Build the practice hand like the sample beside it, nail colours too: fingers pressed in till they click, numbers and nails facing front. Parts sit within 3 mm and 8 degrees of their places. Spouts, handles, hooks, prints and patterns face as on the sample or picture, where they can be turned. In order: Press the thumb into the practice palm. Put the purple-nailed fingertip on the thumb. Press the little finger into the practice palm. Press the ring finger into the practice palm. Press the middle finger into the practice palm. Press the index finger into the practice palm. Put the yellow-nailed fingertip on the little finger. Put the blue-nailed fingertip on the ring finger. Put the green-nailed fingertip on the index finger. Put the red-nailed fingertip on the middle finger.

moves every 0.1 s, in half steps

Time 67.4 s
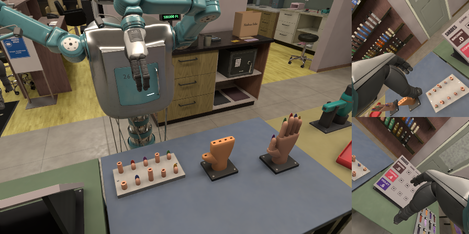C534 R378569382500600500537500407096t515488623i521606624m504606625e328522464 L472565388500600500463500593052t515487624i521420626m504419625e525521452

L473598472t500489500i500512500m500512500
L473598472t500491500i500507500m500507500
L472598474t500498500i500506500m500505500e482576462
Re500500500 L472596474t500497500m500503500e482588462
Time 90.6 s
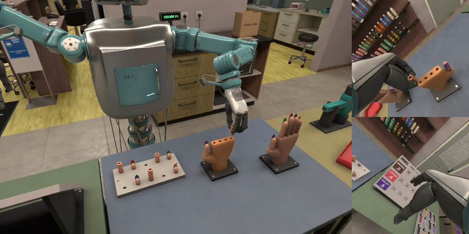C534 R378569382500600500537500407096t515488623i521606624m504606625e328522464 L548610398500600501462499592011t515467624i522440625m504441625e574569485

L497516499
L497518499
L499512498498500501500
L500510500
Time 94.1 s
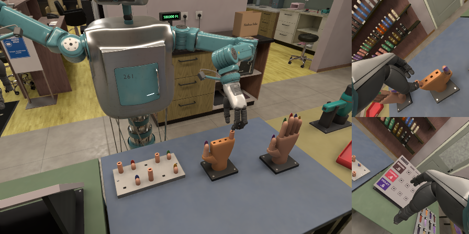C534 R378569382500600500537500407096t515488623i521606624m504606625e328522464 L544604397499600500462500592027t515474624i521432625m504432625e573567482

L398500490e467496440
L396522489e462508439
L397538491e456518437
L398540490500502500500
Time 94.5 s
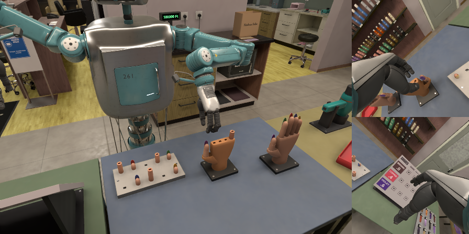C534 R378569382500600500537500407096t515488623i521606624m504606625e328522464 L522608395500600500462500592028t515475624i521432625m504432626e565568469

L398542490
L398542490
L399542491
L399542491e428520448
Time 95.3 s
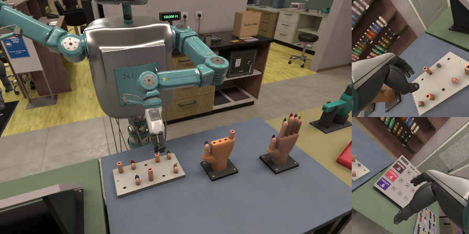C534 R378569382500600500537500407096t515488623i521606624m504606625e328522464 L478626391500600500462500593028t515475624i521432625m504432626e535578447

L400542489
L398542490500502500500
L401542490e408516487
L411546492e412514494
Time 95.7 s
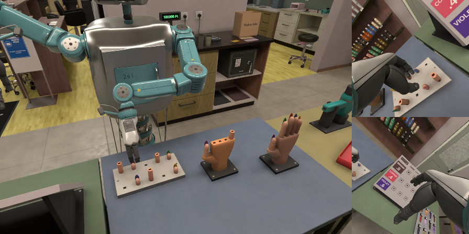C534 R378569382500600500537500407096t515488623i521606624m504606625e328522464 L457635388500600501463499593028t515475624i521432625m504432626e514583442

L434548493e431526504
L459550495e453542514
L481544499e476536515
L494532501
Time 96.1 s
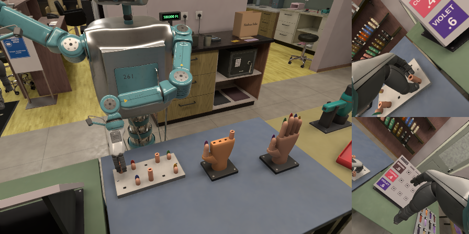C534 R378569382500600500537500407096t515488623i521606624m504606625e328522464 L446645387500600501463499593028t515475624i521432625m504432626e503590444

L498518501
hold
L502500499
hold
hold
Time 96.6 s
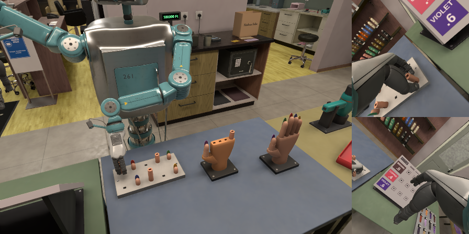C534 R378569382500600500537500407096t515488623i521606624m504606625e328522464 L446647387500600500463500593028t515475624i521432625m504432626e502591444

hold
Lt500495500i500503500m500506499
hold
Lt500495500i500503501m500505500
Lt500496500i500503500m500504500
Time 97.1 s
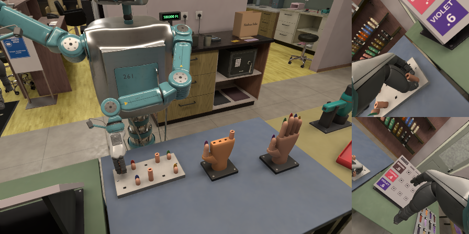C534 R378569382500600500537500407096t515488623i521606624m504606625e328522464 L446647387500600500463500593019t515470624i521435626m504437625e502591444

Lt500496500i500504500m500504500
Lt500496500i500505500m500505500
Lt500496500i500504500m500505500
Lt500499500i500501500m501500500
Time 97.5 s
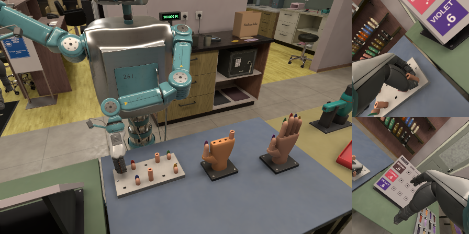C534 R378569382500600500537500407096t515488623i521606624m504606625e328522464 L446647387500600500463500593013t515468625i521439626m504442626e502591444

Lt500495498i500502499m500500499
Lt501494498i500503499m500501499
L500492500t501493498i500505499m500503499
L500478500
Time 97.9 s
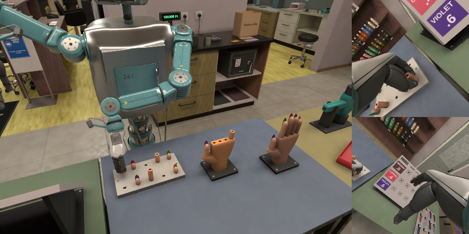C534 R378569382500600500537500407096t515488623i521606624m504606625e328522464 L446646387500600500463500593012t515466624i522439626m504441625e502591444

L504456500
L514434501
L534422504
L559422504e569452489
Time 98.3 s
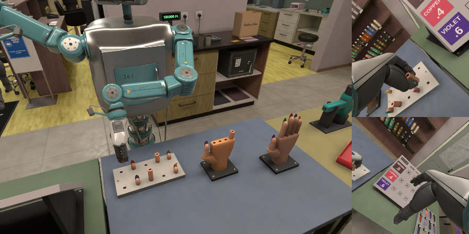C534 R378569382500600500537500407096t515488623i521606624m504606625e328522464 L451632388500600500463500593012t515467624i522439626m504442625e508586443

L581432506e587444493
L595446507e594458505
L602458508e596474518
L605466508e594480526
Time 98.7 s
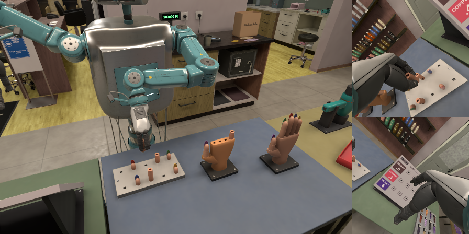C534 R378569382500600500537500407096t515488623i521606624m504606625e328522464 L472621389500600500463500593012t515467624i522439626m504442625e527577443

L606470510e592484534
L605468508e587484539
L605468508500498500500e583482543
L607470507e580480550
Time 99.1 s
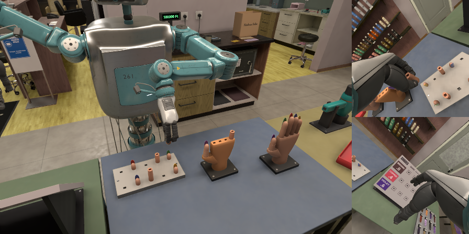C534 R378569382500600500537500407096t515488623i521606624m504606625e328522464 L495614392499600500462500593012t515467624i522439626m504442625e546573452

L607470507
L605468508
L605470508
L607470507
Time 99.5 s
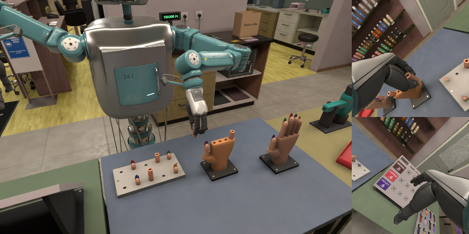C534 R378569382500600500537500407096t515488623i521606624m504606625e328522464 L518607393499600500462500593012t515467624i522439626m504442625e561570464

L605470508
L603474509502498499500
L591490507
L569514505
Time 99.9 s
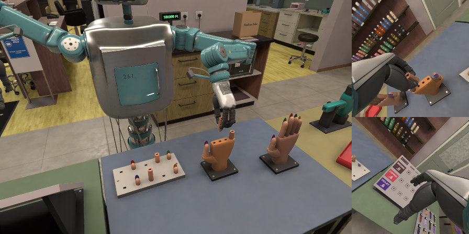C534 R378569382500600500537500407096t515488623i521606624m504606625e328522464 L539604395500600501462499592012t515467624i522439626m504442625e570568476

L543532504
L522534502
L507524501
hold
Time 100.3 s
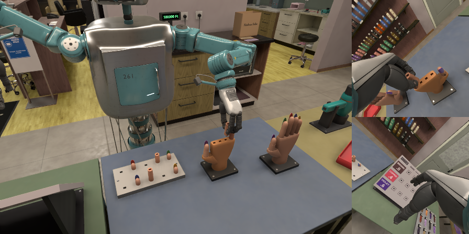C534 R378569382500600500537500407096t515488623i521606624m504606625e328522464 L543610396500600501462499592012t515467624i522439626m504442625e572571480

hold
hold
L500510500
L500518500
L500518500
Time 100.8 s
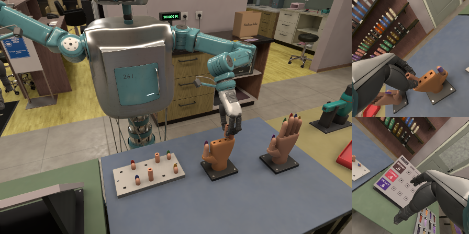C534 R378569382500600500537500407096t515488623i521606624m504606625e328522464 L543612396500600501462499592012t515467624i522439626m504442625e572572481

L499512498498500501500
L500510500
L500508500
L500506500
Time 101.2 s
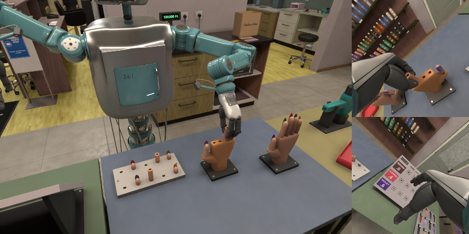C534 R378569382500600500537500407096t515488623i521606624m504606625e328522464 L543614396500600500462500592012t515467624i522439626m504442625e572573481

hold
hold
hold
L501514502t501488497i499509497m500504499
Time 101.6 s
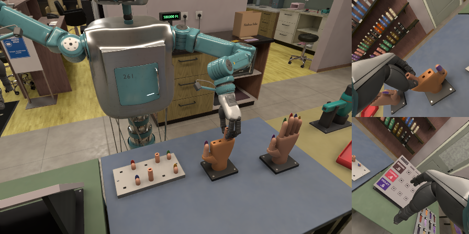C534 R378569382500600500537500407096t515488623i521606624m504606625e328522464 L543614396499600500462500592011t515467624i522439626m504442625e572573481

L499528503t502479493i499515494m500507497
L500532504t503474489i498518492m501509495
L500536504m501508496
L500542504t503474489i499516494
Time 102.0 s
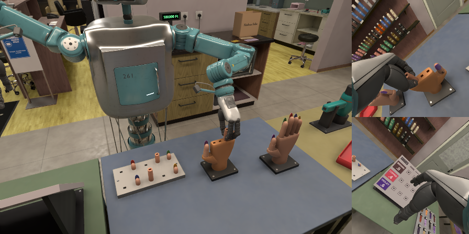C534 R378569382500600500537500407096t515488623i521606624m504606625e328522464 L543617396500600498462502592009t515466624i521441625m504443624e572575482

L501546506
L501544506
hold
hold
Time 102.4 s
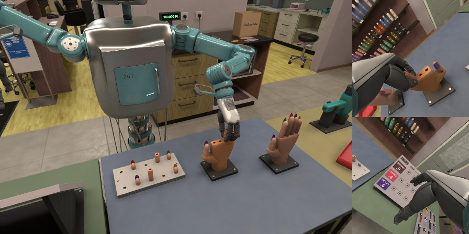C534 R378569382500600500537500407096t515488623i521606624m504606625e328522464 L543619396500600498462502592008t517465623i523441625m504443624e572576482

L501512502
L502496499
L502492499
hold
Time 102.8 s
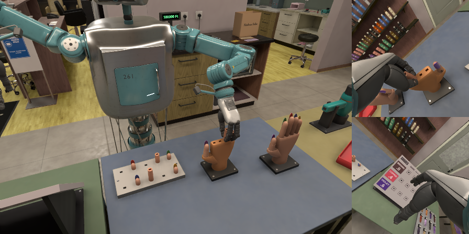C534 R378569382500600500537500407096t515488623i521606624m504606625e328522464 L543618396499600500462500592008t517464624i523441625m504442625e572575482

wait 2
L502498499t501481493i498512495m500507497
Lt500493498i499504499m500502499
Lt500501500i500499500m500499500
Li500499500m500498500
L500486500t500501500i500498500m500498500
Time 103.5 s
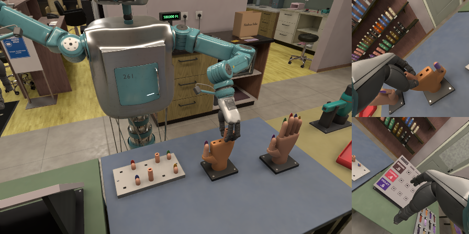C534 R378569382500600500537500407096t515488623i521606624m504606625e328522464 L543618396499600500462500592013t517467624i523439625m504441625e572575482

L500470500t500501500i500498500m500497500
L500448500t500505500i500495500m500493500e502472495
L497428499t499508500i499493500m500492500e501462490
L490412499t498507500i499495500e498458483
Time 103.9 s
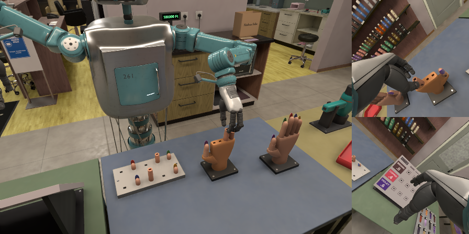C534 R378569382500600500537500407096t515488623i521606624m504606625e328522464 L543605396500600500462500592026t516473624i522433625m504433625e572570481

L479412495t499503500m500497500
L449448487t499501500i499499500
L419494478
L407528476502502499500
